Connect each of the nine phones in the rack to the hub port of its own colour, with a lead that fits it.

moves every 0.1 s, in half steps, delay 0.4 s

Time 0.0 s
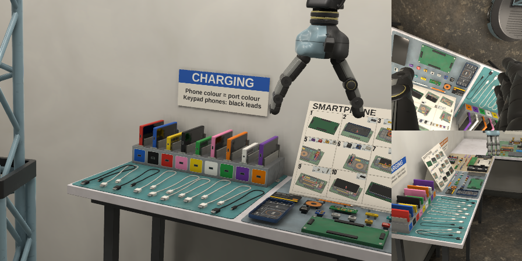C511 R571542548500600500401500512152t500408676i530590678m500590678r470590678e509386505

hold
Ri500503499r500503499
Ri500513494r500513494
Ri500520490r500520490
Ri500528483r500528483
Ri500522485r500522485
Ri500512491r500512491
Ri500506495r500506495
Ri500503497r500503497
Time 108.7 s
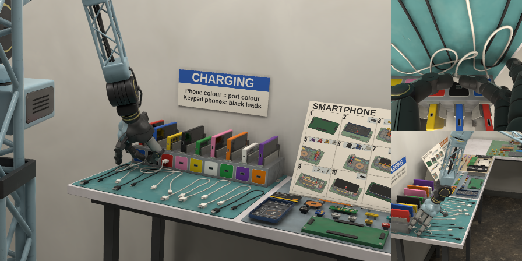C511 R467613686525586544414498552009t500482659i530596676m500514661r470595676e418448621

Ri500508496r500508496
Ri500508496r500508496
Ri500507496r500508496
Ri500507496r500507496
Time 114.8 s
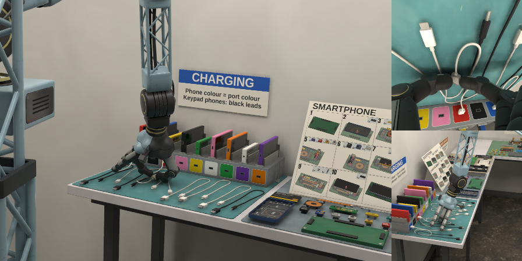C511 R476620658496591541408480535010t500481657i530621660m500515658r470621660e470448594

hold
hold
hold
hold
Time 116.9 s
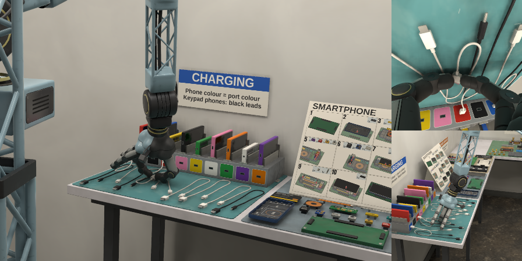C511 R476620657494591541409478535009t500484659i530624657m500515661r470625657e472448593

Ri500492506r500491507
Ri500492505r500492506
Ri500492505r500493505
Ri500492505r500496502
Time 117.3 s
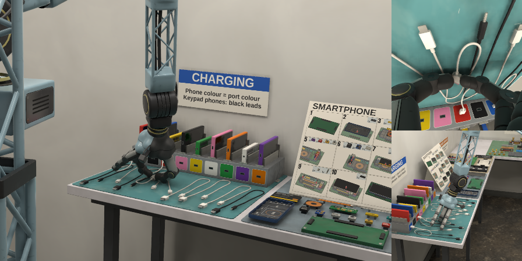C511 R476620657494591541409478535009t500483658i530616664m500515661r470617664e472448593

Ri500492505
Ri500492504r500499500
R500502500i500491504r500495503
R498502500498500498500i500493503r500493504
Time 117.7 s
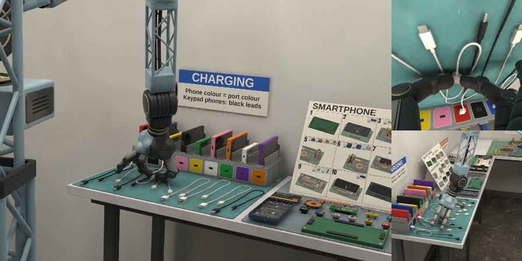C511 R476620657494591541409478535009t500483658i530606670m500515661r470608671e472448593

R498504500497500496500
R498506500499500494500
R498506500499500494500i500499501m500490495r500497501
R498506500
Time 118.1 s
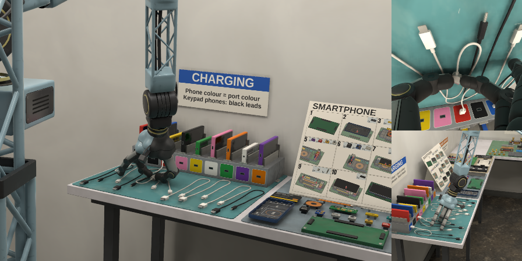C511 R476620657494591541409478535009t500483658i530596675m500515661r470603673e472448593

R498508500497500495500r500497501
R496508501r500496501
R496510501
R498510500499500494500
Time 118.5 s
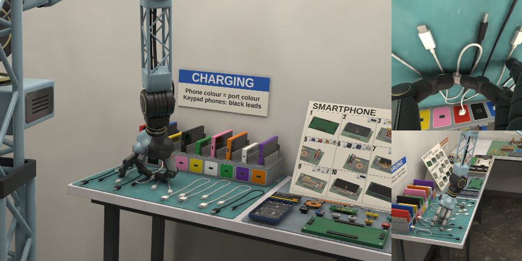C511 R476620657496592540409481536009t500483658i530596675m500515661r470598675e468447596

R496510501
hold
hold
hold
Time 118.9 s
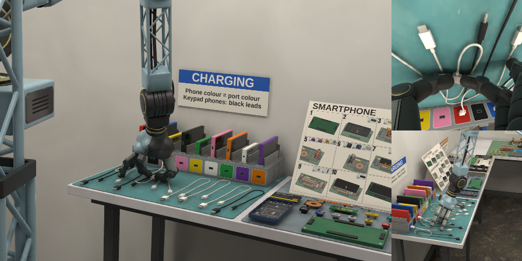C511 R476620657496592540409481536009t500483658i530596675m500516661r470594676e468447597

hold
hold
Rt500505498i500506497m500492496r500506497
hold
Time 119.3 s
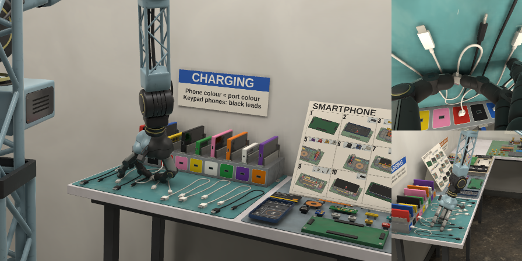C511 R475620657497592539408482536009t500483658i530597675m500515661r470594676e466447598

Rr500506497
Ri500506497r500506497
Ri500506497m500491496r500506497
Ri500505497r500506497
R498506500500500498500i500505497r500505497
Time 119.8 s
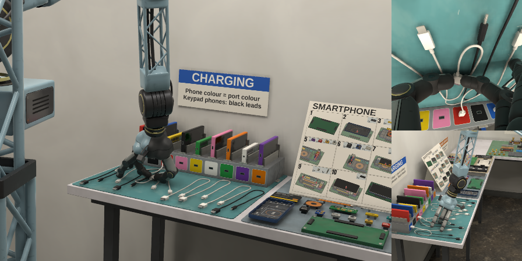C511 R475621657498592539408483536009t500484657i530602673m500516661r470600673e464447599

Ri500505497r500505497
hold
Ri500505496r500505497
Ri500505496r500505496
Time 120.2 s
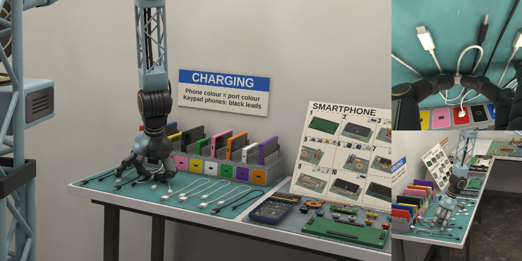C511 R475621657499592539408484536009t500484657i530608669m500516661r470606670e462447601

Ri500505496r500505496
Rt500503499i500505496r500505496
Ri500505496r500505496
R500506500502500498500i500505496
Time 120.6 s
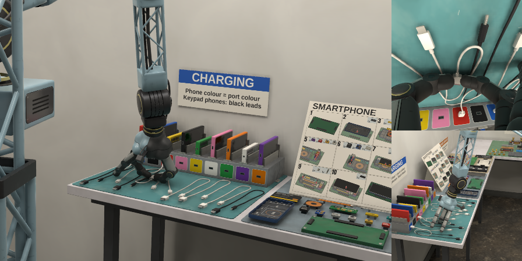C511 R475621657500592539408485536009t500484657i530614665m500516661r470612666e461447601

R500508500i500505496
R498508500
Rt500502500i500503498
R498510500502502500500i500502498
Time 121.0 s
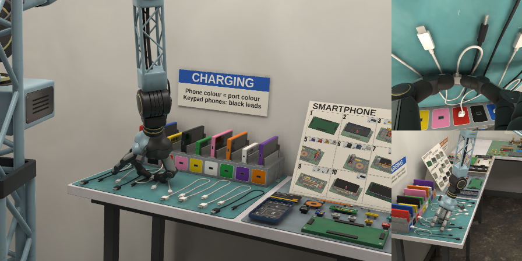C511 R475621657500592539408485535009t500484657i530619661m500516661r470617662e459447603

Rt500502500i500503498
R498508500500500500500m500492496
Ri500502498m500493497
Rt500501500i500501499
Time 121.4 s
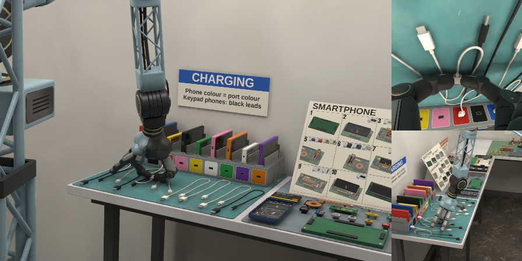C511 R475621658501592540408486536009t500484657i530624658m500516661r470618661e457447604

hold
hold
Ri500499500
hold
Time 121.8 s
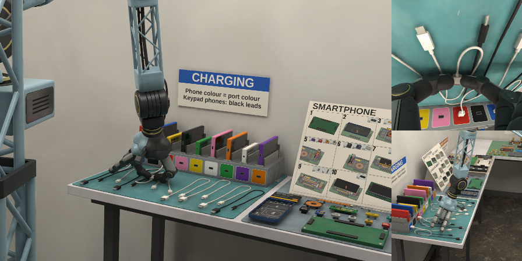C511 R475621658502592540408487536009t500483657i530626656m500516661r470618661e456447605

Rt500501500
Ri500499502m500492496
Ri500498502
Rt500501501i500499501
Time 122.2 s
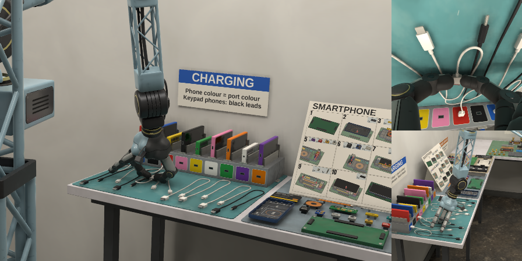C511 R475621658502592540408486536009t500483656i530625656m500516661r470618661e456447605

Ri500502498
Rt500500501i500502498m500493497
Ri500502498
Ri500502498
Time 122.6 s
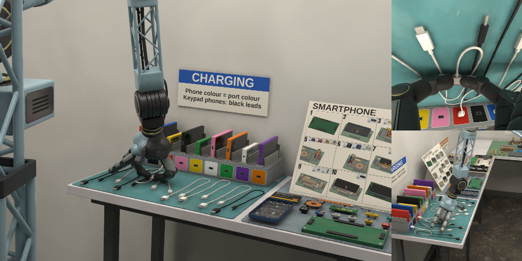C511 R475621658502592540408486536009t500483656i530622659m500515661r470618661e456447605

Ri500502498
Ri500502498
Rt500500501i500502498
Ri500502498
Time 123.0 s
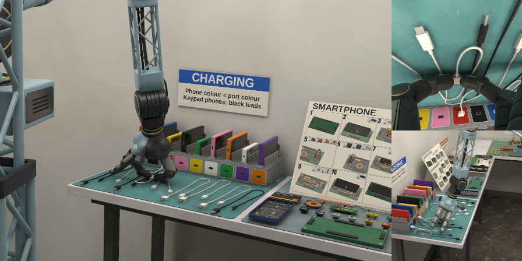C511 R475621658502592540408486536009t500483656i530621660m500515661r470618661e456447605

Rt500504499i500503497m500490495r500505497
R500502500t500511495i500500499m500479487r500502500
R500494500t500518490i500497502m500469478r500497503
R498486500t500519489i500495504m500468477r500492506
R497476505t500520488i500495503m500468476r500492506
R491472508i500497502r500492505
R488472513498500500500i500498501r500492505
R487472517498500498500i500501499r500492505
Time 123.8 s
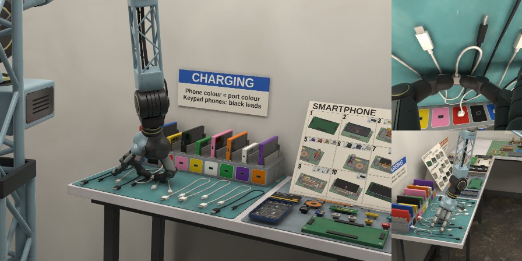C511 R475621658502592539408486536009t500483657i530616665m500515661r470621661e456446604

R486476519495500497500m500467475r500492505
R482482522493502497500r500492505
R483484526493502497500i500504497r500492504
R483486526493502497500r500492504
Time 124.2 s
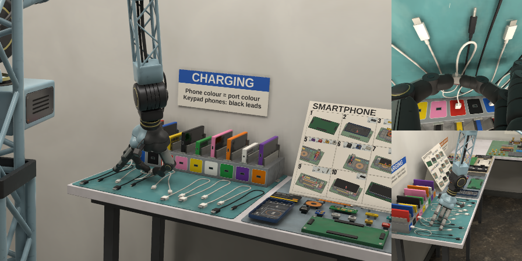C511 R473614660502592539408487536008t500483658i530605672m500515661r470609669e455441601

R485490528493502497500
R486494530493502495500
R487496527493502495500
R486498530493502497500
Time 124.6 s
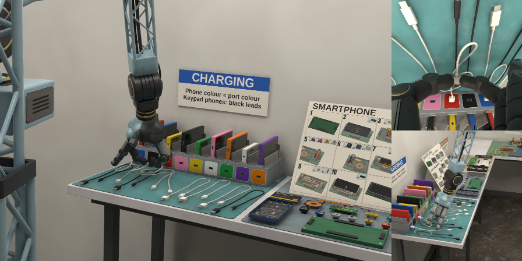C511 R470610665504594535408490538008t500483658i530603674m500515661r470599674e453438601

R490500529493502497500
R494502532493502495500
R491504533493502495500
R494508532493502497500
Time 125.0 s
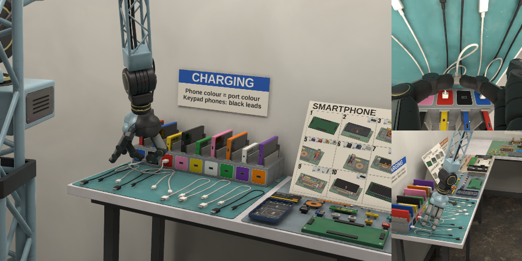C511 R467609671507595530408495539008t500483658i530602674m500515661r470595676e451440603

R500508531493500497500
R504508530495500497500
R500508529497502496500
R501508526498502498500
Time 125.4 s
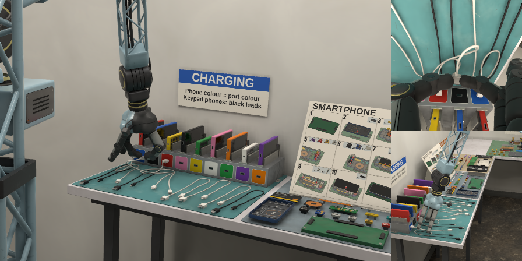C511 R465610677510596524409499541008t500483658i530602674m500515661r470595676e451443606

R507508521498500498500
R510508516
R505506515
R505504513
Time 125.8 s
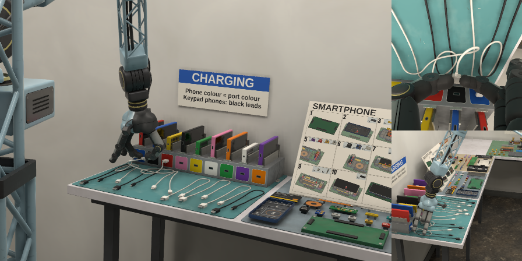C511 R466612684512597521409503542008t500483658i530602674m500515661r470595676e452448608

R506504509
R504504509
R504504507
hold
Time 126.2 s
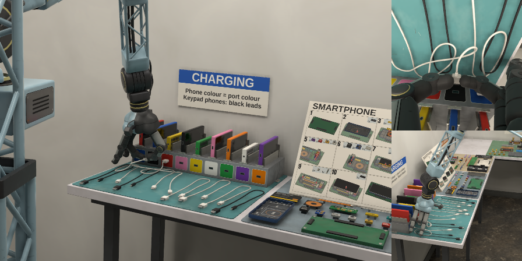C511 R467613688513597520409504541008t500483658i530602674m500515661r470595676e453451609

hold
R500498500
hold
Rt500520487i500508495r500513493
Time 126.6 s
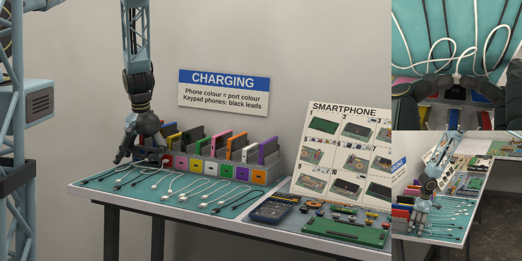C511 R468614689513597520409504541008t500483658i530602674m500515661r470595676e454453610

Rr500519489
Rr500519489
Ri500507495r500518487
Ri500507495r500514488
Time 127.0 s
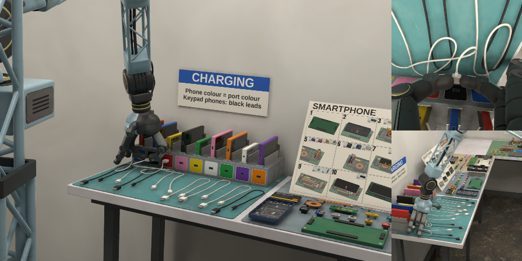C511 R468614689513597520409503541008t500483658i530602674m500515661r470598675e454453610

Ri500507495
Ri500507495
Ri500507495
hold
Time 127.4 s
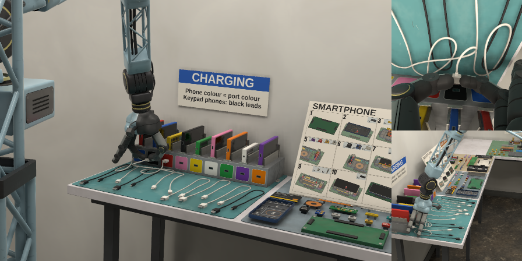C511 R468614689513597520409503541008t500483658i530609670m500515661r470621660e454453610

hold
R500500502502500498500
R500502502503502495500
R499504504507502492500
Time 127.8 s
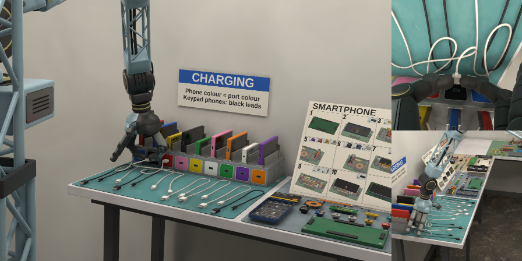C511 R468614689513597520409503541008t500483658i530616665m500515661r470626655e454453610

R499504506510500490500
R499502506508500490500
R499500504505500493500
hold
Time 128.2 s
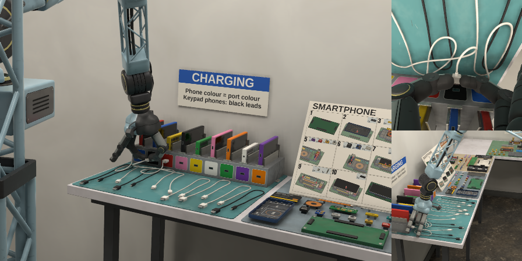C511 R469615690516596522410505542008t500483658i530616665m500515661r470626655e448452612

hold
hold
R502498500
R502496502
